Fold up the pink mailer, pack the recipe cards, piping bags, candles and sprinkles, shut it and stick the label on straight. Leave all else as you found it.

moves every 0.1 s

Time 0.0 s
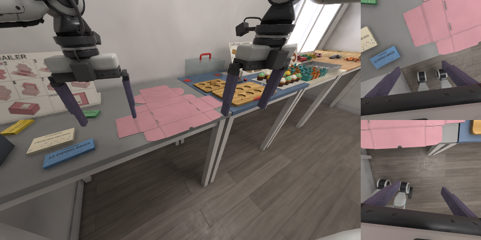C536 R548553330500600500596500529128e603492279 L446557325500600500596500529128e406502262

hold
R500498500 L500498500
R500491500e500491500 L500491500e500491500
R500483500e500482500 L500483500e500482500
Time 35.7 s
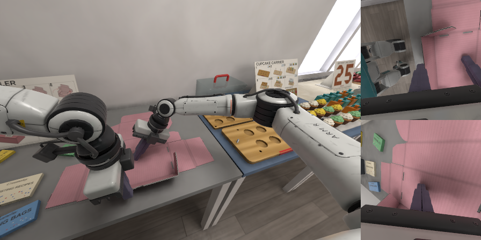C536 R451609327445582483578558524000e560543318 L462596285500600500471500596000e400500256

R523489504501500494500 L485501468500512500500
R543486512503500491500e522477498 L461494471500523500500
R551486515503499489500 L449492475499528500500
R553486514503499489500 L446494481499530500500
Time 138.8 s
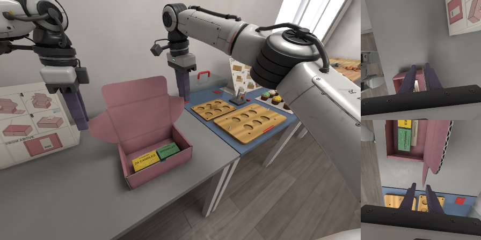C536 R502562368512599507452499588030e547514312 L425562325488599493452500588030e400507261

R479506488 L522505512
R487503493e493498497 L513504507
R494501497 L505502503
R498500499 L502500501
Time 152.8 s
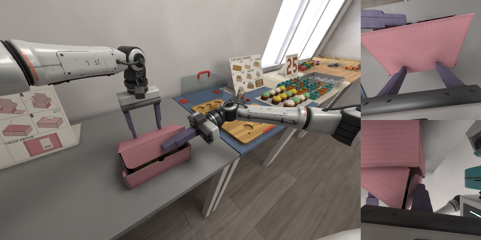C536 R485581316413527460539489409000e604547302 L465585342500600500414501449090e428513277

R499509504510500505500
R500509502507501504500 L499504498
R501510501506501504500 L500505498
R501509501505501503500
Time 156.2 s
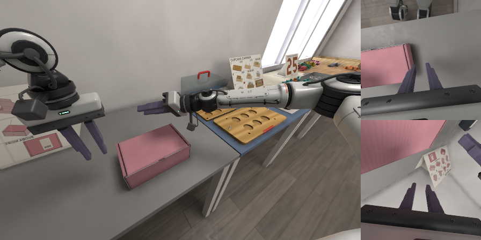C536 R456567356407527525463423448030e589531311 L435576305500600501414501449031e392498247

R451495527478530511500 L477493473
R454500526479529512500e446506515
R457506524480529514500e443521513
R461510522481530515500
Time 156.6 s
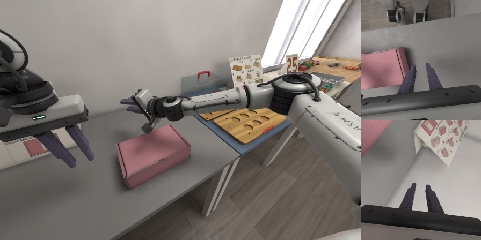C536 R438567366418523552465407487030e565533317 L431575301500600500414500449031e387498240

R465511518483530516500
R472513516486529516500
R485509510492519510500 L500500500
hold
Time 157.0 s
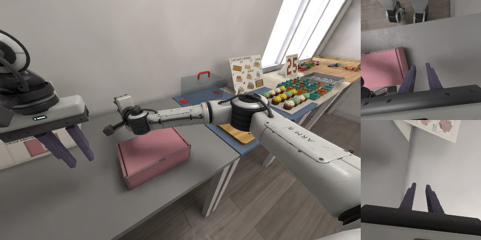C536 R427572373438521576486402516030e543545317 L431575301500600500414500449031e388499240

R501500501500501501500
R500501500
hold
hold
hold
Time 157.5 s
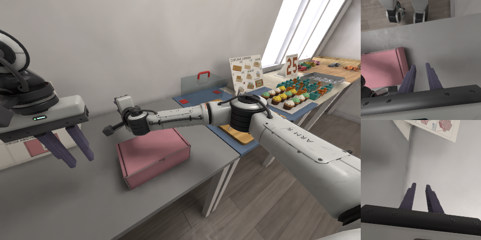C536 R427572373438521576487402516030e543546317 L431575301500600500414500449031e387499240

B499500502
B497500509
B494500520
R499499499 L499500499 B491500530
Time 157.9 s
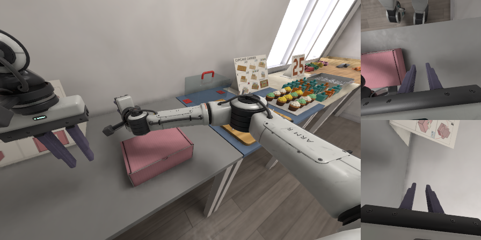C536 R427572373438521576487402516030e544546317 L431575301500600500414500449031e387499242

B488500540
R499499499 B486499549
B484499556
L500500499 B482499563
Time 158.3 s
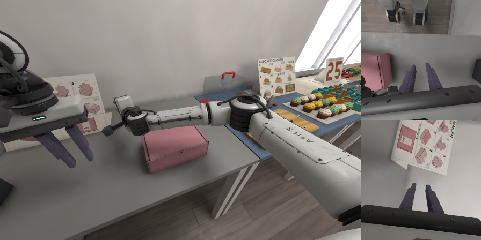C536 R426572372438521576487402516030e545546317 L431575300500600500414500449031e387499243

R499500499 L499500499500499500500 B480499568
B479498573
B478498576
B477498578
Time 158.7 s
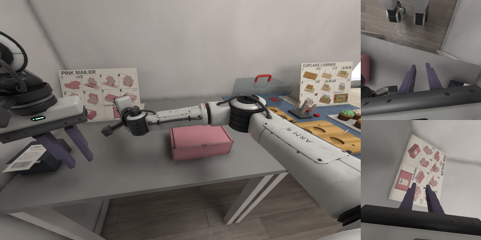C536 R426572372438521576487402516030e545546317 L430575300500600500414500448031e387499244

B477499577
B478499576
B479499574
B480498570
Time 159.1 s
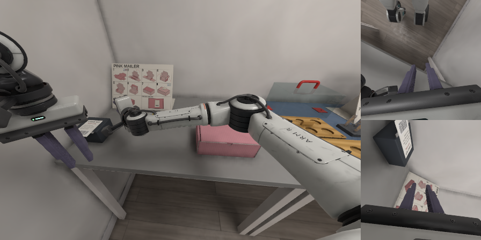C536 R426572372438521576487402516030e545546317 L430575300500600500414500448031e387499244

B481498564
B483499558
L501500500 B485500550
B488500542
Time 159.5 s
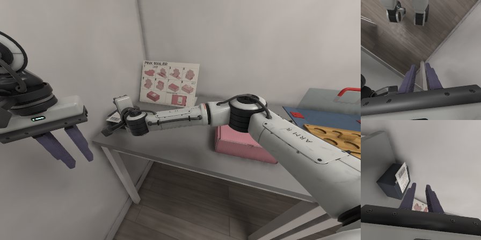C536 R426572372438521576487402516030e544546317 L431575300500600500414500448031e387499242

R501500501 B491500533
L501500501 B494500523
B496500512
R502500501 L501500501499501500500
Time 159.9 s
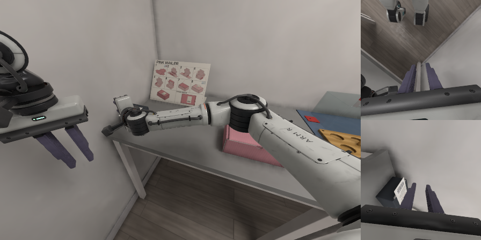C536 R426572372438521576487402516030e542546317 L431575300500600500414500448031e387499240

hold
L500500501500500500500
hold
hold
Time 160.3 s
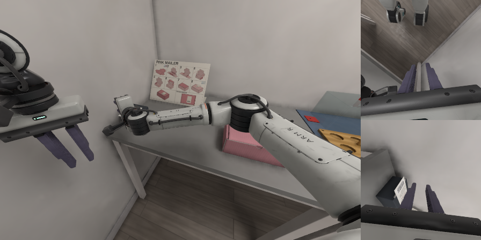C536 R427572373438521576487402516030e543546317 L431575301500600500414500449031e387499240

hold
R499517500
R497534499
R496542499
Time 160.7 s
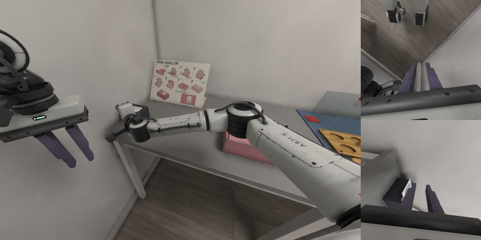C536 R426581372438521576487402516030e542551316 L431575301500600500414500449031e387499240

R498539501
R503529513e498513497
R507517523500499500470e503507499
R507507521e505504500
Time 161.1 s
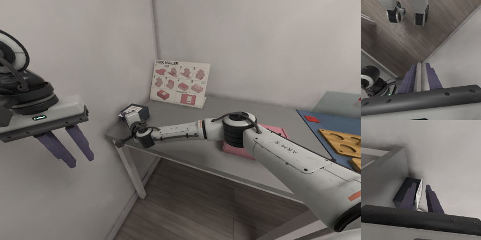C536 R427593379438521575487402516030e541558315 L431575301500600500414500449031e387499240

R505503512499500500500e502499501
R502497505
R501494502
R501494500
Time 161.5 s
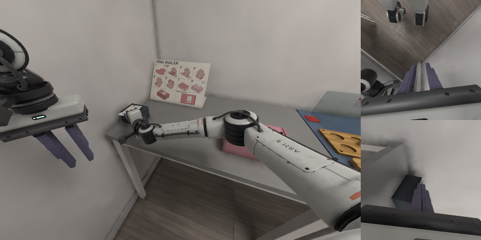C536 R428591381437521575487402516000e541557315 L431575301500600500414500449031e387499240

R501494500
R500497500
hold
R499496499
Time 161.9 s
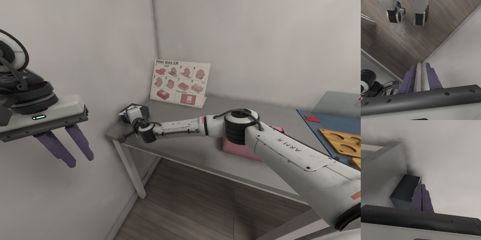C536 R428590381438521575487402516000e542556315 L431575301500600500414500449031e387499240

R499491498
R499485496
R498480494
R497476493
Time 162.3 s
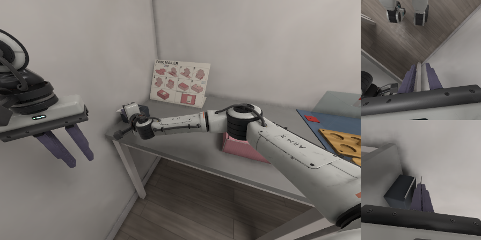C536 R428582379438521575487402516000e542553316 L431575301500600500414500449031e387499240

R500474491500499500500
R514482479501492502500
R529491465502484504500e558498506
R536496459502480505500
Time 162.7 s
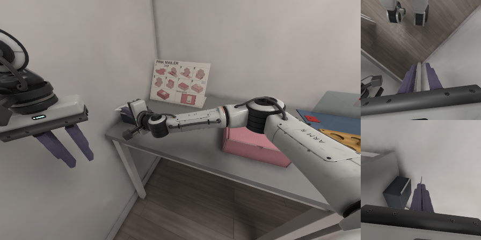C536 R436575368426517565488401512000e555549318 L431575301500600500414500449031e387499240

R536496457502479504500 L502500503
R536496456502479504500 L511500519
R537496456502479505500 L523500536500499500500
R539496457501479505500 L528500544
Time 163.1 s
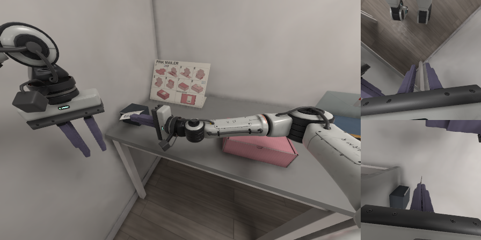C536 R452573349409510540492401507000e584554313 L437575311500600499415500448031e393498248

R538496456501479505500 L528500545500498500500
R538496455502479505500 L527500544501498500500
R540497456503479504500 L526500541
R541497456503479504500 L516500526
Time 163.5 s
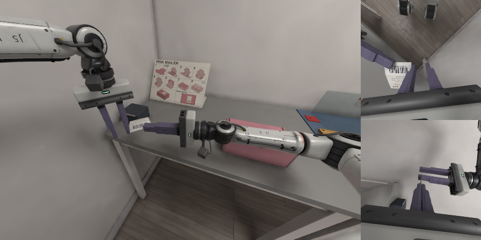C536 R469571330401503512497400501000e605564298 L449575329500600499415499447030e409502264

R537496456502479504500 L506500510
R521497470501486503500
R507499490 L499500500501499500500
R501501499
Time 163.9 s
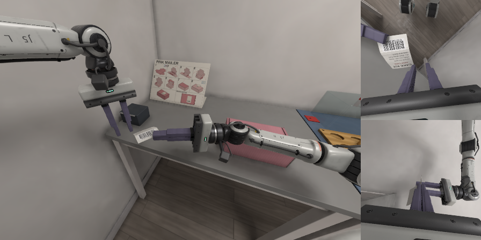C536 R477569320400500496500400500000e612568289 L449575330500600500416500446031e411503265

hold
R500501500500499501500
R500500500
B501500497
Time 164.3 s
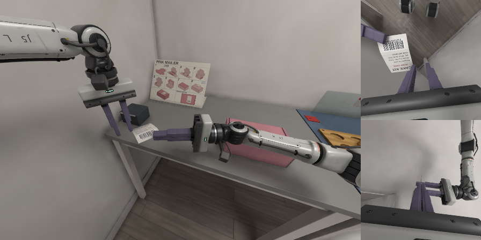C536 R477570320400499495501400500000e612569289 L449575330500600500416500446031e411502265

B503500490
B505500480
L501501501 B507500470
B510500460
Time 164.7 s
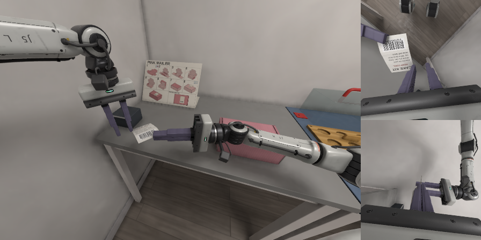C536 R477570320400499495501400500000e612569289 L449575330500600500416500446031e411503265

R501500500 L501500500 B513499451
B515499443
B516499436
L501500500 B517499430
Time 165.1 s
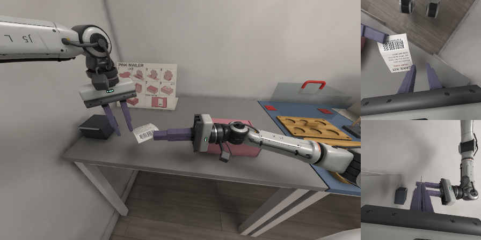C536 R477570320400499495501400500000e610569291 L450575330500600500416500446031e410503262

R501500500 L501500500500501500500 B518499426
B519499424
B520498423
B520498423
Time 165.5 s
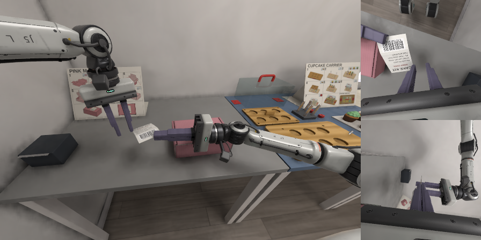C536 R478570320400499495501400500000e612569289 L450575330500600500415500447031e412503266

B519499424
B518499427
B517499431
B516499437
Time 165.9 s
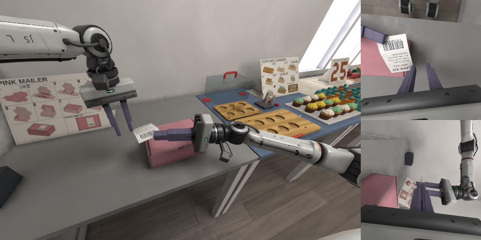C536 R478570320400499495501400500000e610569291 L450575330500600500415500447031e410503262

B514499444
R499500500 B512499453
B510500461
L499500500 B507500471
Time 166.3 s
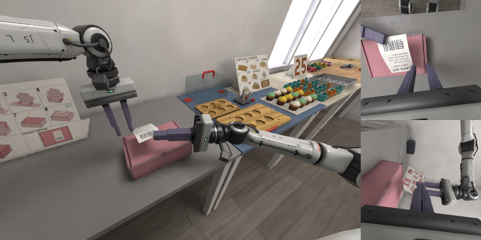C536 R477570320400499495501400500000e612569289 L450575330500600500415500447031e411503266

R499500499 B505500481
L499500499500499500500 B502500492
L499500499
R499500500
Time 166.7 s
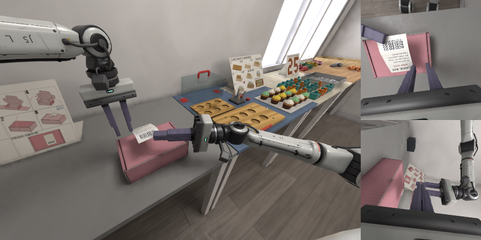C536 R477570320400499495501400500000e612569289 L449575330500600500416500446031e411503266

R499500500
hold
hold
R503512511500502500500
